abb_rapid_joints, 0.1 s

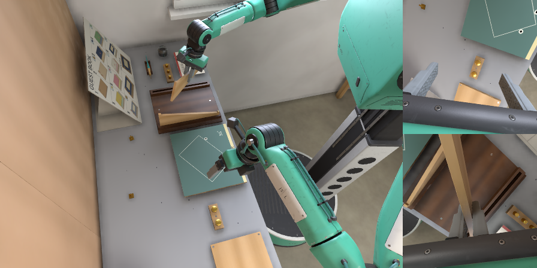R joints 36 37 -49 96 48 -81 -23, 609 -216 171, 20 14 -97, 89 -44 13, 9. L joints 41 55 -63 128 42 -85 -3, 482 237 255, 34 -1 -94, -88 -36 -32, 98. Torso joints 854. Base. Camera 588 581 1019, -4 -53 -85, -100 0 4
T_ROB_R: MoveAbsJ [36.0,36.7,-48.6,95.5,47.8,-80.8,-23.0], vmax, fine, tool0;
T_ROB_R: g_MoveTo 8.7;
T_ROB_L: MoveAbsJ [41.2,55.2,-63.1,128.2,42.0,-84.9,-3.3], vmax, fine, tool0;
T_ROB_L: g_MoveTo 98.3;
Set_torso [853.9];
Set_base [0.0,0.0,0.0];

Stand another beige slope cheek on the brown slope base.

T_ROB_R: MoveAbsJ [36.4,35.8,-47.3,92.8,46.8,-83.6,-16.3], vmax, fine, tool0;
T_ROB_R: g_MoveTo 0.0;
T_ROB_L: MoveAbsJ [41.2,55.2,-63.0,128.0,42.5,-85.1,-3.2], vmax, fine, tool0;
Set_base [-0.2,0.0,0.0];
